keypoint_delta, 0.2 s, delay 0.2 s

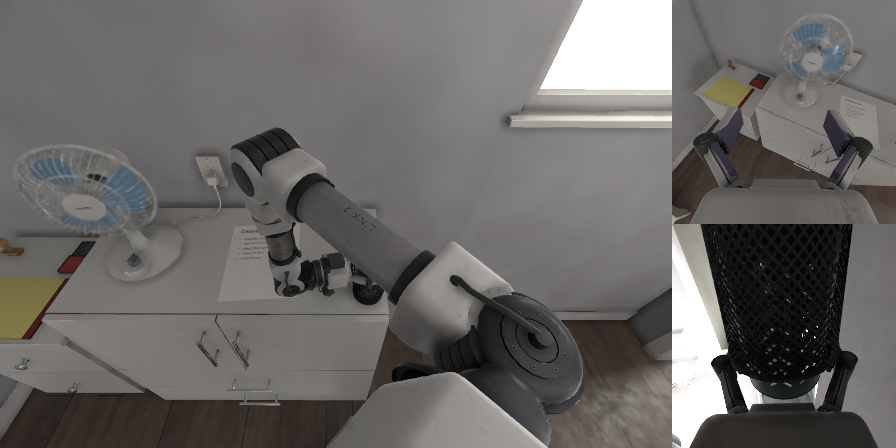R 104 597 437, 97 7 25, -25 0 97, 78. L -551 314 150, -32 42 85, 92 -7 38, 96. Camera 728, 0 72 69, 100 0 0

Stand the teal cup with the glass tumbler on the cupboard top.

R501502501497503508501503491 L500500501501500500501500500
